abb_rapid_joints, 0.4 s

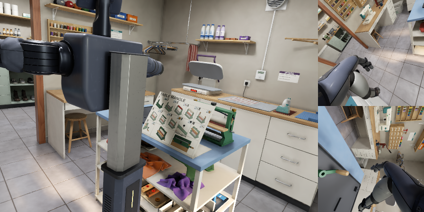R joints 67 76 -88 75 24 -58 36, 501 -729 163, -26 -70 -67, 93 -36 1, 96, tips 15 -12 123, 23 106 124, 6 106 125, -10 40 66, -21 39 60. L joints 91 40 -76 65 97 -69 -22, 680 234 340, 0 0 -100, -71 71 0, 56, tips 15 -11 124, 23 -83 125, 7 -83 125, -10 -40 66, -21 -39 60. Torso joints 814. Base. Camera -629 544 499, 55 -80 -24, -81 -58 10
T_ROB_R: MoveAbsJ [66.6,76.1,-87.9,75.3,24.5,-57.7,35.7], vmax, fine, tool0;
T_ROB_R: g_MoveTo 96.0;
T_ROB_R: Set_thumb [15.1,-12.3,123.0];
T_ROB_R: Set_index [23.3,105.6,124.3];
T_ROB_R: Set_middle [6.2,106.3,125.3];
T_ROB_R: Set_ring [-9.7,40.3,66.2];
T_ROB_R: Set_little [-21.2,39.5,59.9];
T_ROB_L: MoveAbsJ [90.9,40.5,-75.7,65.3,97.4,-69.2,-21.5], vmax, fine, tool0;
T_ROB_L: g_MoveTo 56.5;
T_ROB_L: Set_thumb [15.3,-11.1,124.4];
T_ROB_L: Set_index [23.4,-82.5,125.3];
T_ROB_L: Set_middle [6.7,-82.6,125.1];
T_ROB_L: Set_ring [-9.7,-40.0,66.1];
T_ROB_L: Set_little [-21.2,-39.0,59.6];
Set_torso [814.0];
Set_base [0.0,0.0,0.0];

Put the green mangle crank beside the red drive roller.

T_ROB_R: MoveAbsJ [68.4,73.0,-92.5,72.0,17.8,-57.2,37.2], vmax, fine, tool0;
T_ROB_R: Set_thumb [14.9,-12.0,123.1];
T_ROB_R: Set_index [22.6,105.7,124.2];
T_ROB_R: Set_ring [-9.8,40.4,66.3];
T_ROB_R: Set_little [-21.0,39.5,60.0];
T_ROB_L: MoveAbsJ [90.8,40.5,-75.7,65.3,97.4,-69.1,-21.5], vmax, fine, tool0;
T_ROB_L: Set_thumb [15.2,-11.3,124.4];
T_ROB_L: Set_index [23.4,-82.4,125.3];
T_ROB_L: Set_middle [6.7,-82.5,125.1];
T_ROB_L: Set_ring [-9.8,-40.3,65.6];
T_ROB_L: Set_little [-20.9,-38.9,59.7];
Set_torso [814.8];
